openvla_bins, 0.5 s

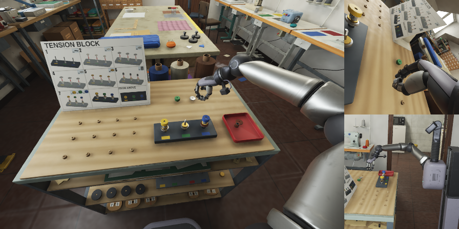R 131 -76 591, -1 67 75, -81 -44 38, 10, tips 13 27 104, 19 48 105, 5 51 105, -8 35 48. Base. Head -7 47. Camera 472, 0 -68 -73

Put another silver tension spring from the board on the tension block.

84 170 68 127 102 100 0 128 128 128 128 128 128 128 128 128 128 129 127 128 128 128 128 128
